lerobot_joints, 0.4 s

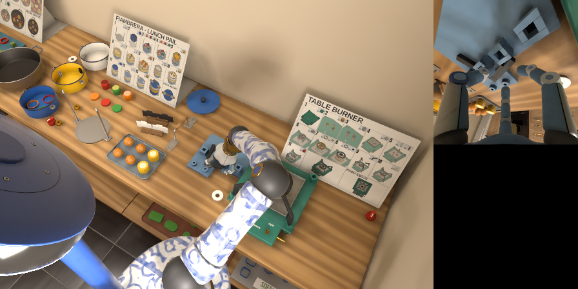R joints 22 54 50 99 -32 40 -162, 529 189 910, -1 32 -95, -95 -31 -9, 45, tips 0 -30 147, 26 16 147, -27 15 146. Torso joints 586. Base. Camera -102 -197 2079, 49 31 -81, 54 -84 1
{"j1.pos": 21.8, "j2.pos": 53.8, "j3.pos": 50.0, "j4.pos": 99.1, "j5.pos": -31.9, "j6.pos": 40.4, "j7.pos": -162.3, "grip.pos": 32, "thumb_x.pos": 0.0, "thumb_y.pos": -30.3, "thumb_z.pos": 146.6, "index_x.pos": 26.2, "index_y.pos": 15.5, "index_z.pos": 146.6, "middle_x.pos": -26.5, "middle_y.pos": 15.0, "middle_z.pos": 146.4, "t1.pos": 585.6, "forward.pos": 0.0, "left.pos": 0.0, "turn_left.pos": 0.0}

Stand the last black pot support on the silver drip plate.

{"j1.pos": 21.5, "j2.pos": 56.3, "j3.pos": 49.8, "j4.pos": 99.2, "j5.pos": -35.6, "j6.pos": 38.8, "j7.pos": -159.8, "grip.pos": 32, "thumb_x.pos": 0.0, "thumb_y.pos": -30.0, "thumb_z.pos": 146.4, "index_x.pos": 26.5, "index_y.pos": 15.8, "index_z.pos": 146.7, "middle_x.pos": -26.5, "middle_y.pos": 15.8, "middle_z.pos": 146.7, "t1.pos": 584.7, "forward.pos": 0.0, "left.pos": 0.0, "turn_left.pos": 0.0}
